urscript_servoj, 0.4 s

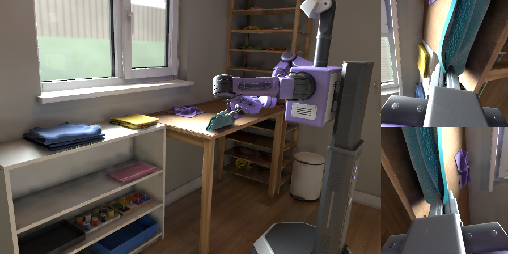R joints 112 24 47 129 -130 -96 67, 511 -82 874, 90 0 -43, 43 0 90, 8. L joints 91 41 65 131 -140 -101 49, 512 101 876, 90 0 -43, -43 0 -90, 9. Torso joints 674. Base. Camera -377 1518 1243, 59 -77 -25, -79 -62 3
servoj([1.9594, 0.4225, 0.8201, 2.2438, -2.2677, -1.6708, 1.1649]) # right
rq_move(233) # right
servoj([1.5876, 0.7186, 1.1372, 2.2785, -2.4369, -1.7552, 0.8509]) # left
rq_move(231) # left
set_torso([0.674])
set_base([0.000, 0.000, 0.0000])

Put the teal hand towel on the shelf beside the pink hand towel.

servoj([2.0542, 0.4771, 0.8780, 2.2447, -2.1856, -1.5721, 1.0241]) # right
rq_move(240) # right
servoj([1.6807, 0.7406, 1.2000, 2.2784, -2.3071, -1.7046, 0.7546]) # left
rq_move(236) # left
set_base([0.000, 0.000, -0.0002])
